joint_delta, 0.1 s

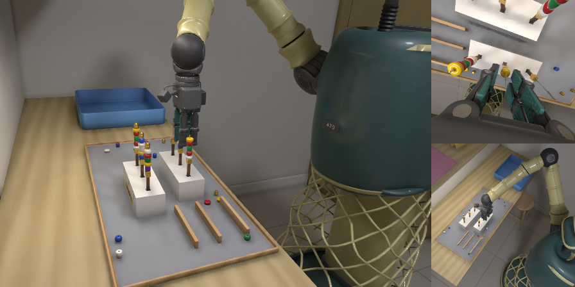R joints 144 24 32 118 -49 -52 59, 633 -123 149, 0 0 -100, -11 -99 0, 29. Torso joints 538. Camera 1023 678 499, -48 -79 -38, -87 50 6

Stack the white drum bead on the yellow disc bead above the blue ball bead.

R503501501499503496498500
